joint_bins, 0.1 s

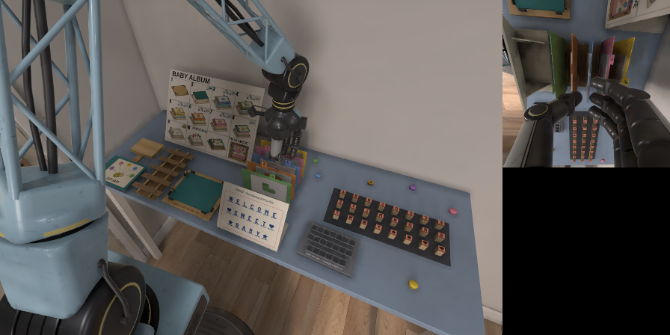R joints -10 26 -30 116 21 40 -28, 619 -150 985, 4 -1 -100, 99 -9 4, 13, tips 0 -19 176, 30 16 178, 0 17 178, -30 17 178. Torso joints 506. Base. Camera 51 -281 1540, 63 26 -73, 34 -94 -4

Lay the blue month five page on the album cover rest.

130 130 129 128 130 126 125 21 128 128 128 128 128 128 128 128 128 128 128 128 128 128 128 128
